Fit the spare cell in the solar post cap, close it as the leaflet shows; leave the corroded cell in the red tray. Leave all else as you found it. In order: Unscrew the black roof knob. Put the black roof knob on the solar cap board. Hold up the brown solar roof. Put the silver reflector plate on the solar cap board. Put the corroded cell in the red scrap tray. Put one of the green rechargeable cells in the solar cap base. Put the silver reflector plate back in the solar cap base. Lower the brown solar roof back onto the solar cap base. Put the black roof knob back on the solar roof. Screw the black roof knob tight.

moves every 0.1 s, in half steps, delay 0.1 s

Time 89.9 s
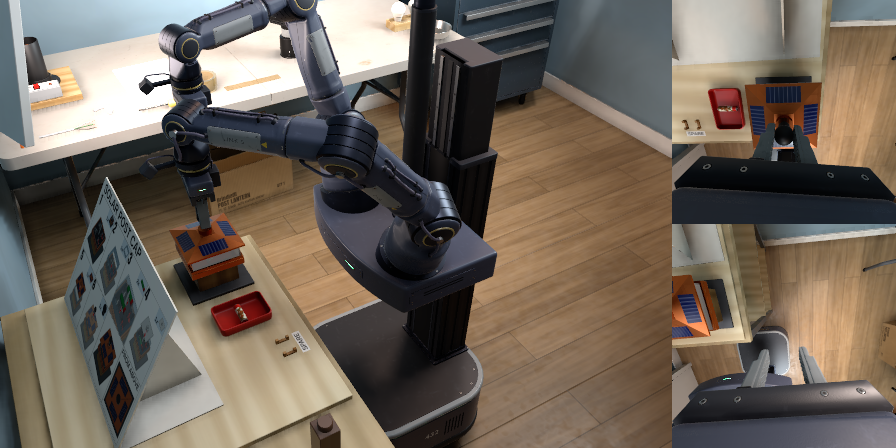C539 R419689563500600500452500588042e475627618 L431703504500600500472500596025e505643480

L502500499500550500500
L502500499500534500500
L502500499500532500500
L502500499500532500500
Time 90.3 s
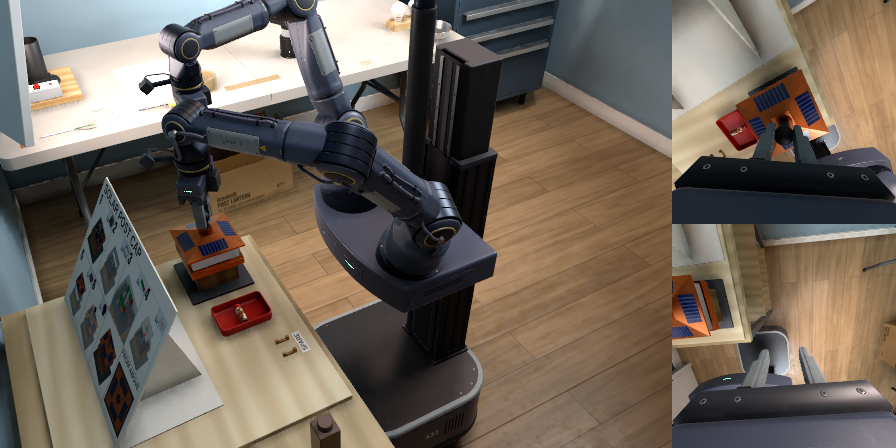C539 R419689563500600500452500588042e475627618 L431703504500600500510500600025e504644478

L503500501500532500500e487528473
L503500501500526500510e477550455
L502500499500514500509
hold
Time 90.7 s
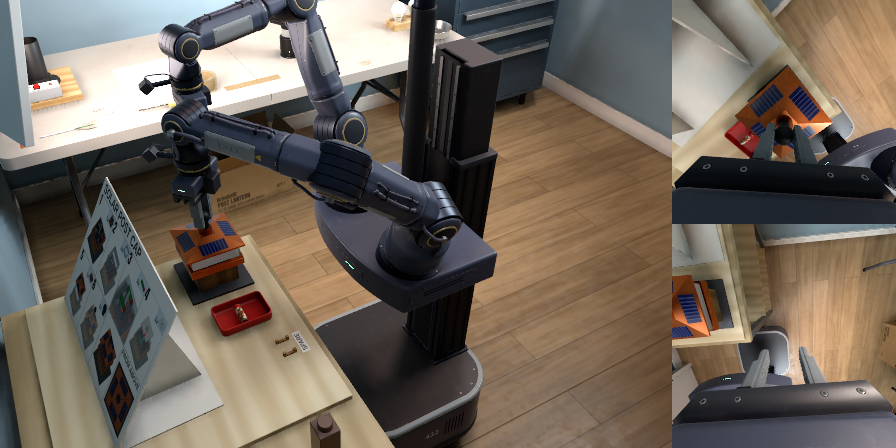C539 R419689563500600500452500588042e475627618 L431703504500600500531500595025e502650472

hold
L503498501502482499500
L503498501500440500500
L503498501501408502500e505488509
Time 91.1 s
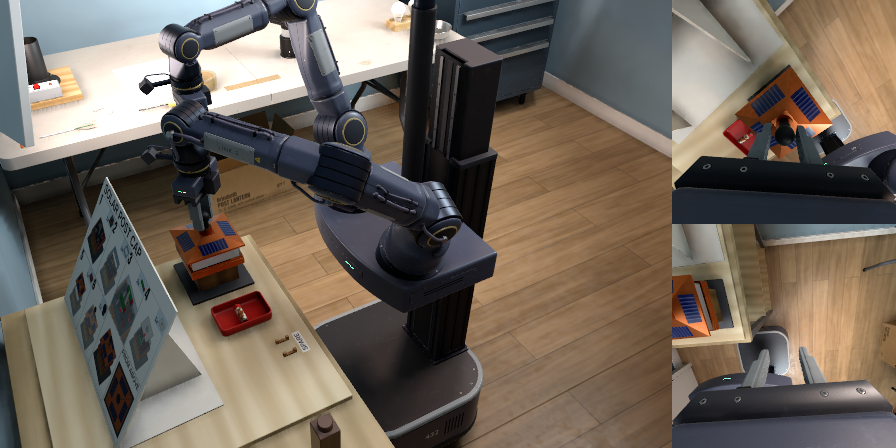C539 R419689563500600500452500588042e475627618 L430703504500600500520500598034e501651472

L503498501501394502500
L504498499500390500500
L503498501500390500500
L501498502500392500500
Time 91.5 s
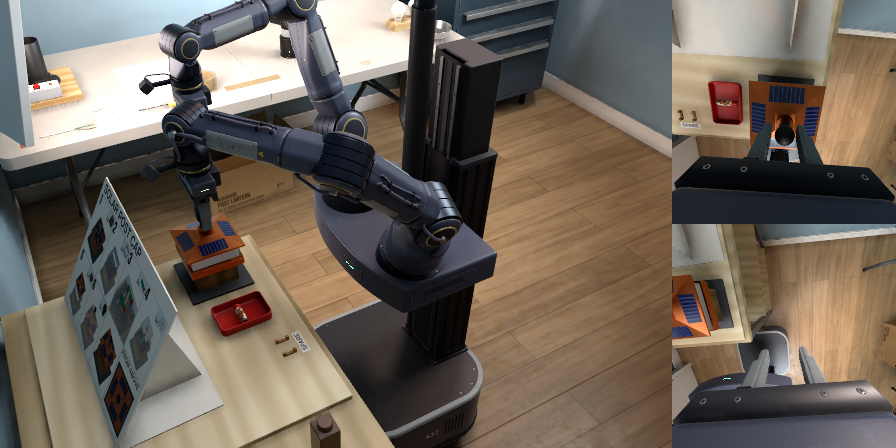C539 R419689563500600500452500588042e475627618 L431703504500600500445500583034e503647474

L502498499500390500500
L502498499500394500500
L503498501500392500500
L503500501500394500500e503490514
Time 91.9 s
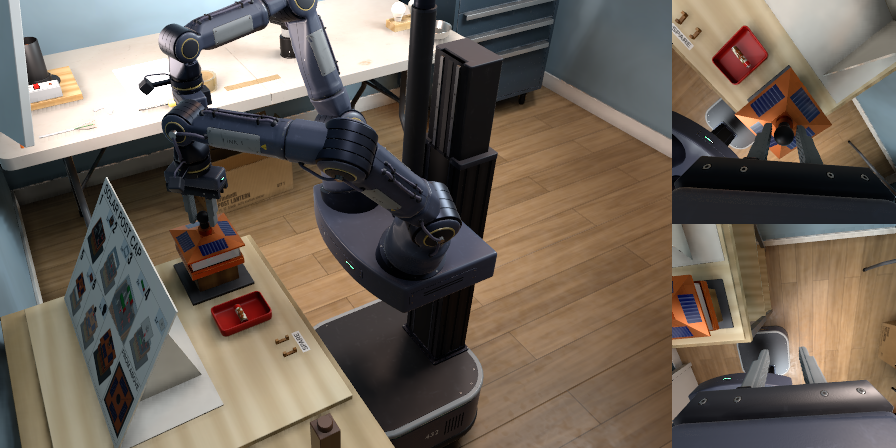C539 R419689563500600500452500588042e475627618 L431703504500600500400500505034e505643480

L502500499500392500500
L502498499500394500500
L503496501500392500500
L503498501500394500500
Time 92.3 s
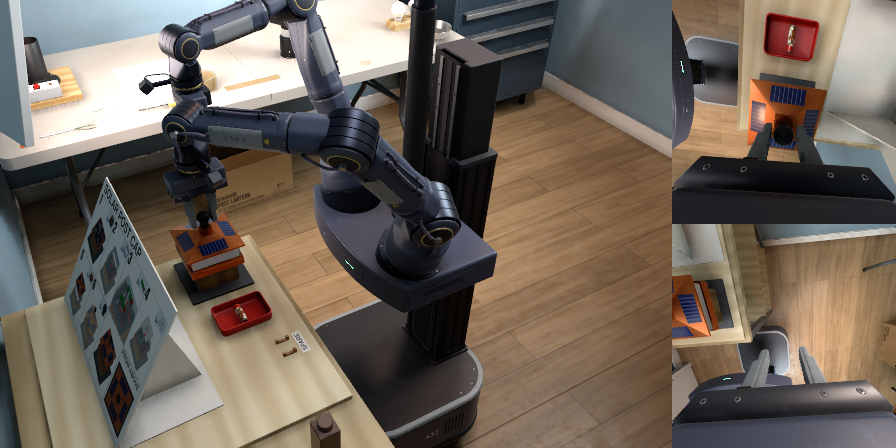C539 R419689563500600500452500588042e475627618 L430703504500600500421500439034e506641483

L502500499500390500500
L502500499500392500500
L503498501500394500500
L503498501500392500500
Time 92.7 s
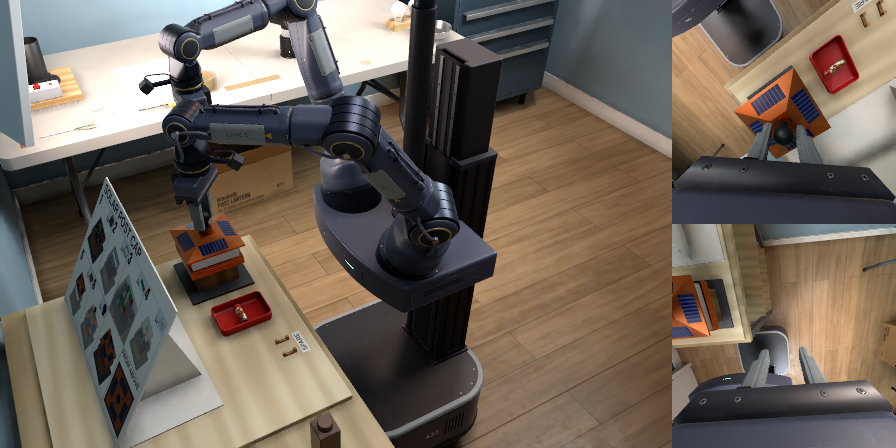C539 R419689563500600500452500588042e475627618 L430703505500600500501500400034e507637488

L502498499500392500500
L504498499500394500500e503494514
L502498499500394500500
L502500499500392500500
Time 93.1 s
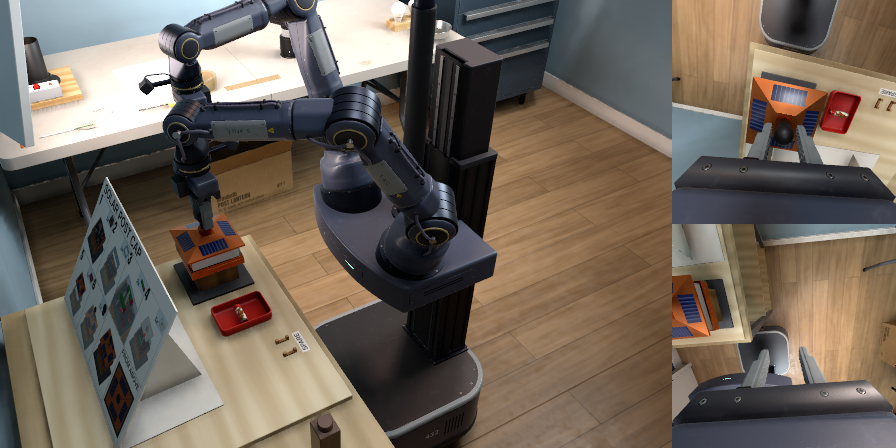C539 R419689563500600500452500588042e475627618 L431703504500600500566500425034e508636491

L503500501500390500500
L503498501500392500500
L502498499500392500500
L502498499500392500500
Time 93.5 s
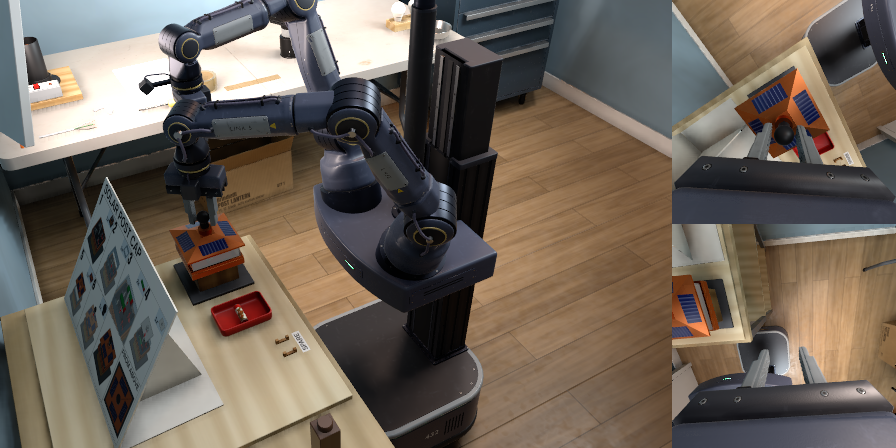C539 R419689563500600500452500588042e475627618 L430703504500600500600500497034e508634496

L503500501498392501500
L503500501498390501500
L504498499500394500500
L502498499501400502500
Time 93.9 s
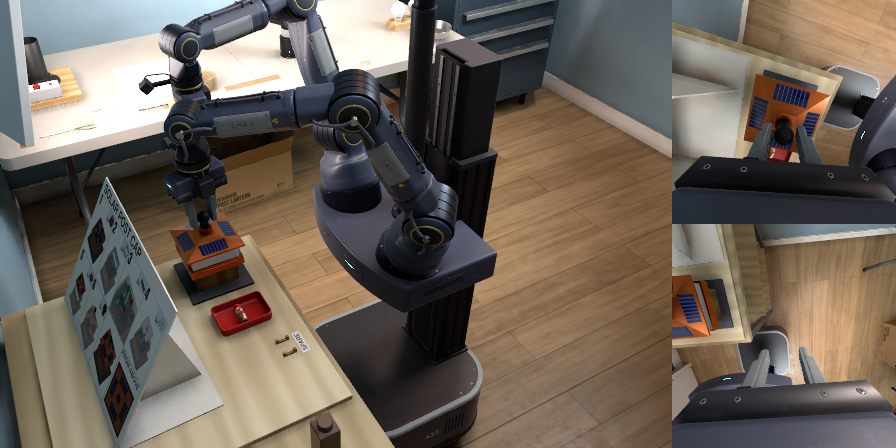C539 R419689563500600500452500588042e475627618 L431703505500600500570500571034e508633502

L503498501501420502500
L502498499500436500500
L502500499500442500493e496500525
L502500499500456500500e496500537
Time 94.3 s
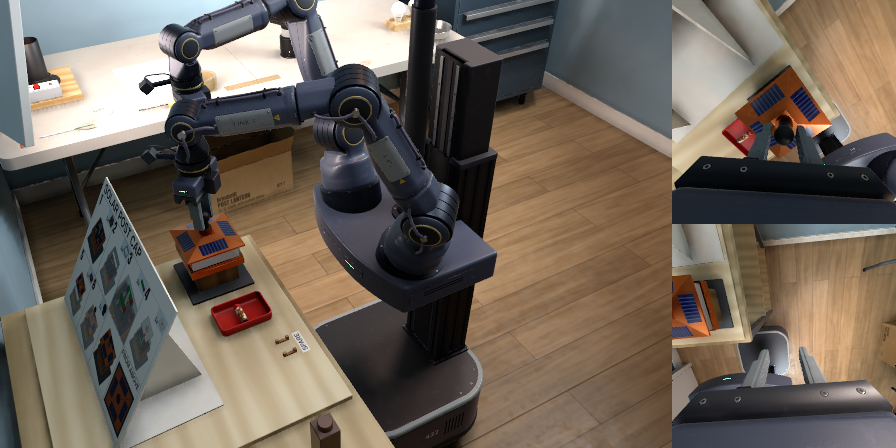C539 R419689563500600500452500588042e475627618 L430703504500600500513500599034e508632508

L503498501500480500500
hold
R504498499 L504498499500498500500
L504498499500500500493e498500507
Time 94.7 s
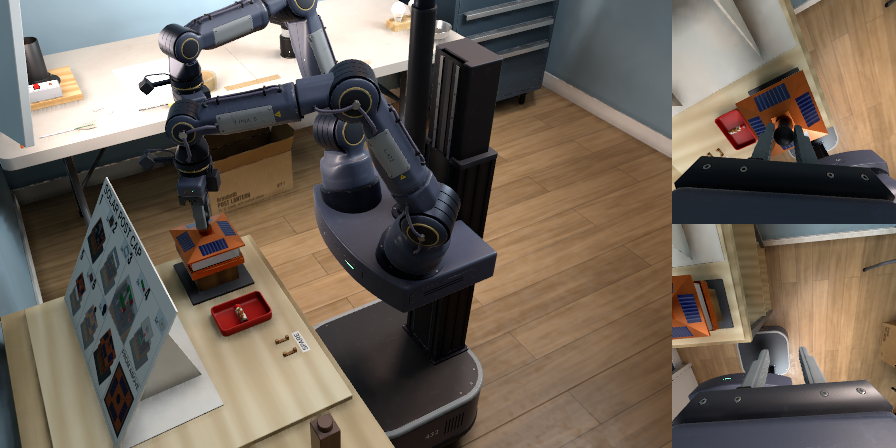C539 R419689563500600500452500588042e475627618 L430703504500600500503500600027e508632511

hold
hold
hold
L502498499500544500493
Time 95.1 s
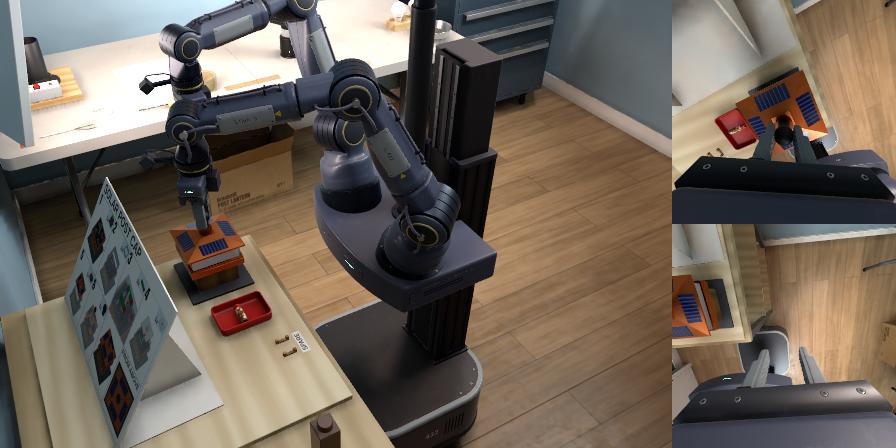C539 R419689563500600500452500588042e475627618 L430703504500600500504500600025e508632512

L502498499500590500504
L502498499500608500500
L502498499500610500500
L502498499500608500500
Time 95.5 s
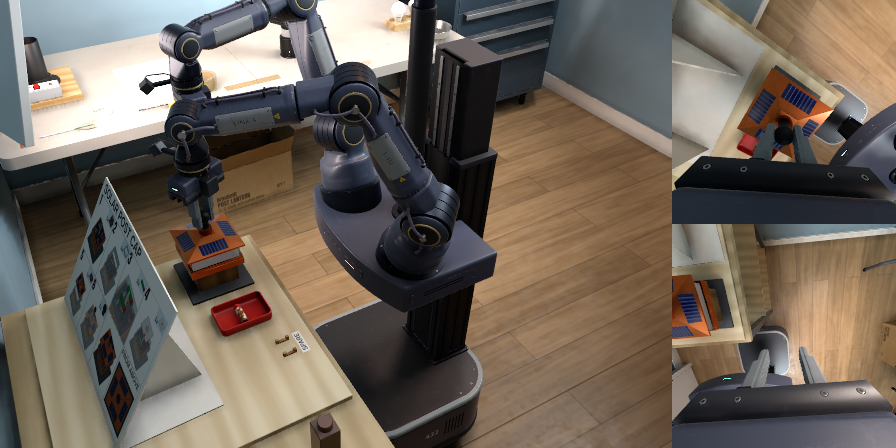C539 R419689563500600500452500588042e475627618 L431703504500600500571500571025e508632507

L502498499501606502500
L502498499501608502500
L502498499500610500500
L502498499500608500500
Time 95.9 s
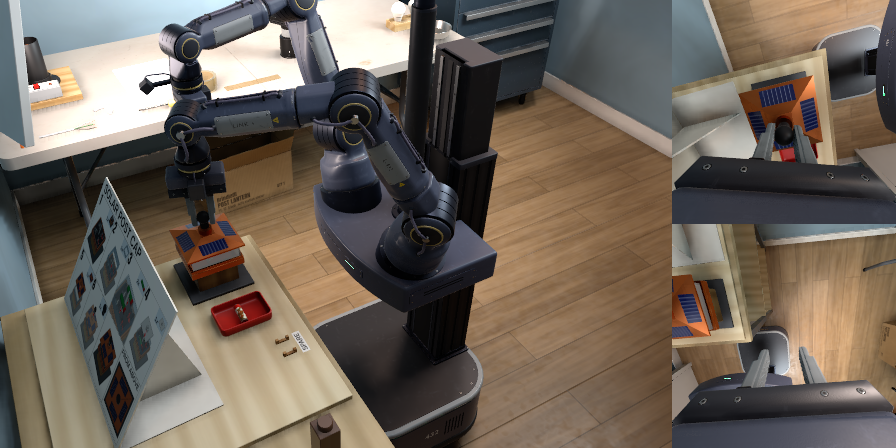C539 R419689563500600500452500588042e475627618 L431703505500600500600500508025e508633503

L502498499500610500500
L502498499500608500500
L502498499500608500500
L502498499500608500500
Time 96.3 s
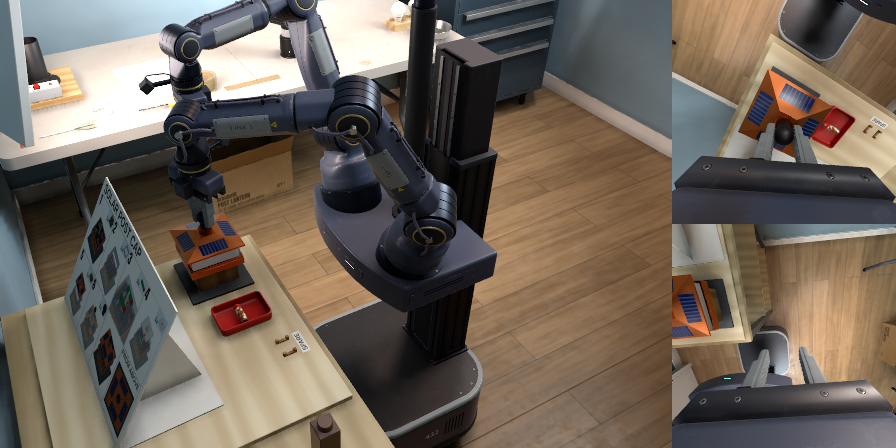C539 R419689563500600500452500588042e475627618 L431703504500600500574500432025e508634497

L502498499500610500500
L502498499500608500500
L502498499500608500500
L502498499500608500500
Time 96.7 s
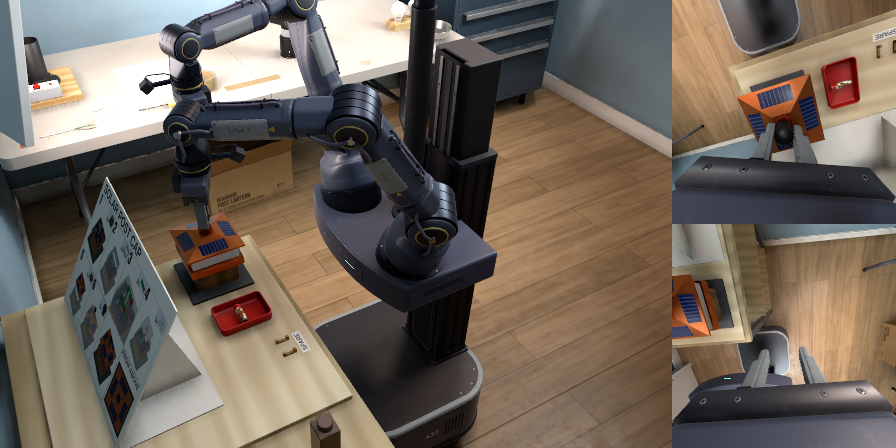C539 R419689563500600500452500588042e475627618 L431703504500600500490500401025e508636492

L502498499500608500500
L502498499500608500500
L502498499500608500500
L502498499500610500500
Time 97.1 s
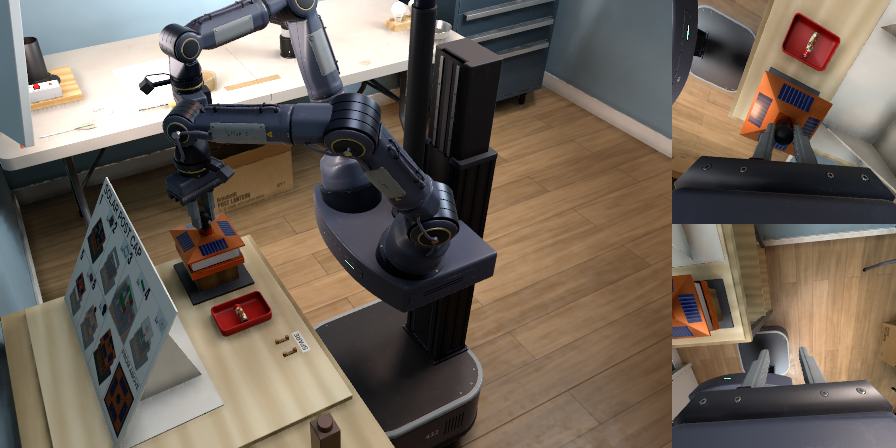C539 R419689563500600500452500588042e475627618 L431703504500600500421500439025e507638487

L502498499500608500500
L502498499500608500500
L502498499500608500500
L503498501500610500500
